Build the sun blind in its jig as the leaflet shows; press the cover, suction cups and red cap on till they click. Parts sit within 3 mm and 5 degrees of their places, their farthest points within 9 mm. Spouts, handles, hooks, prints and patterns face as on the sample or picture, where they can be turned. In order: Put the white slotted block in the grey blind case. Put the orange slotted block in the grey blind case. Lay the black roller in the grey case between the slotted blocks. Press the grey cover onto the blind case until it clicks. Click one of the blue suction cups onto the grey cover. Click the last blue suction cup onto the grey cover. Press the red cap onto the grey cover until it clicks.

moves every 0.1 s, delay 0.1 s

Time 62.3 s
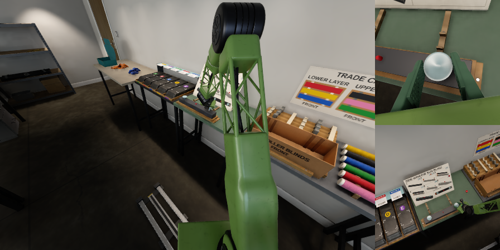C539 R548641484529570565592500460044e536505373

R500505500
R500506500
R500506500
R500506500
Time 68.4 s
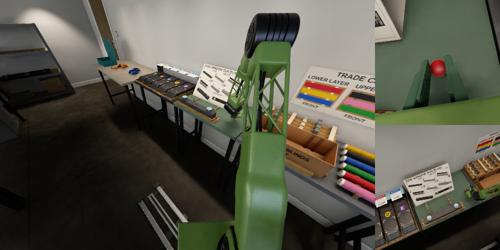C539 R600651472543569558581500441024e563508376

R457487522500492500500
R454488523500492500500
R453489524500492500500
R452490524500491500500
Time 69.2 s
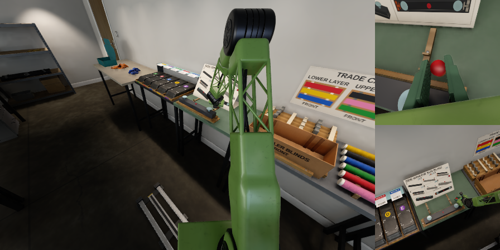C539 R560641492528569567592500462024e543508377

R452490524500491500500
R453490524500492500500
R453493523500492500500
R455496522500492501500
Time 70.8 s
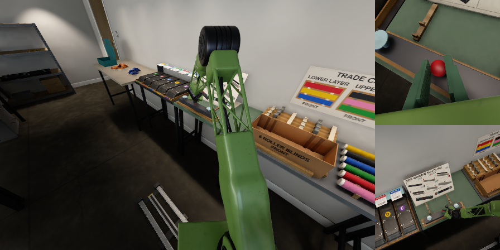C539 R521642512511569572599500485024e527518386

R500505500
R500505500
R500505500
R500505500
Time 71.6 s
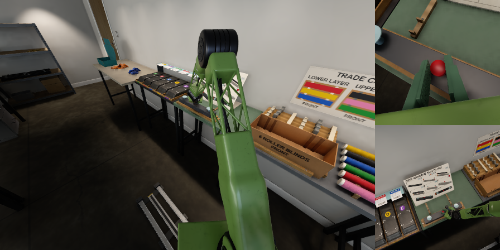C539 R521647512511569572599500485024e527520388

R500511500
R500513500
R500515500
R500517500
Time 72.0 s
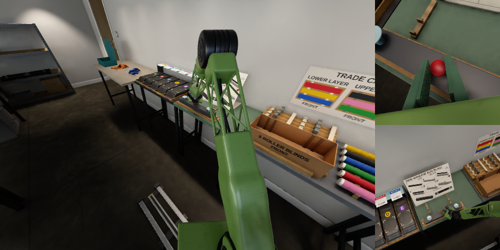C539 R521647513511568573599500485024e527520388

R500519501
R500520501
R500502502500500500500
R500502501499500500500
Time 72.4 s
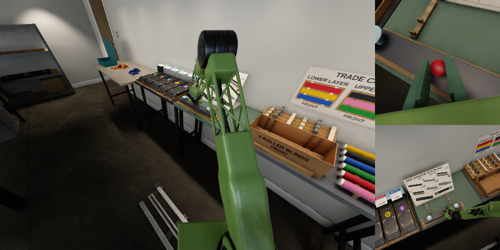C539 R521647513511568573599500485024e527521389

hold
hold
hold
hold
R500502500499500500512
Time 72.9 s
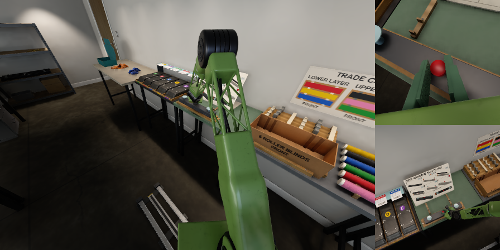C539 R521647512511568572599500485024e527520388

R500501500
R500501500499500500500
R500498500
R500489500
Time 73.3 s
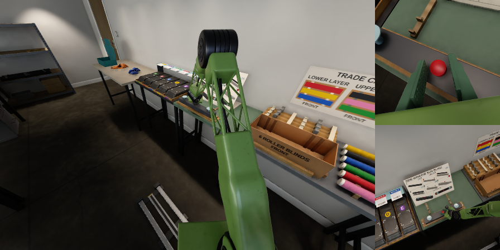C539 R521647512511569572599500485036e527520388

R500479498500500500511
R499471489
R497468481500500500519
R496468474
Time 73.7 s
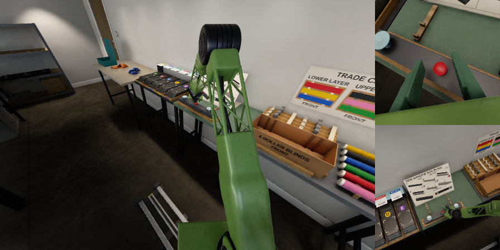C539 R521637509511569572599500485050e527512380

R496473470500500500516
R497479474
R497485481
R499493490
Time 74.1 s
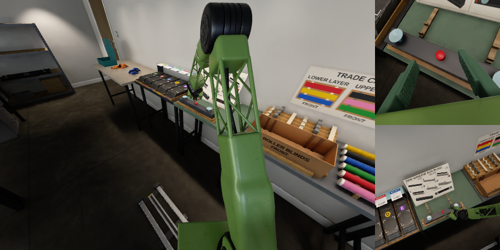C539 R519627499511569572599500485070e527504371

hold
hold
hold
hold
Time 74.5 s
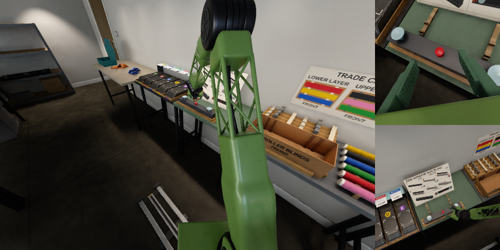C539 R519625496511569572599500485070e527502368

hold
hold
hold
hold
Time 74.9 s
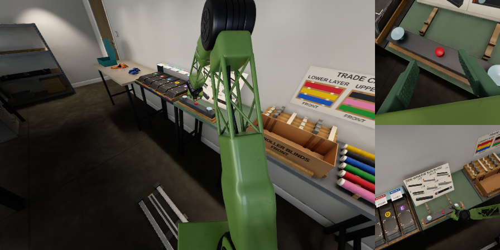C539 R519625496511569572599500485070e527502368

hold
hold
hold
hold
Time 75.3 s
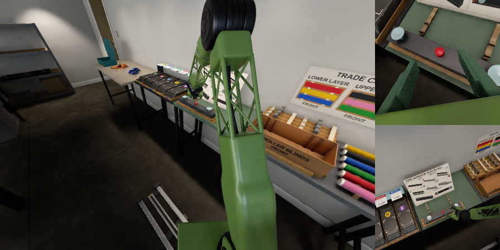C539 R519625496511569572599500485070e527502368

done
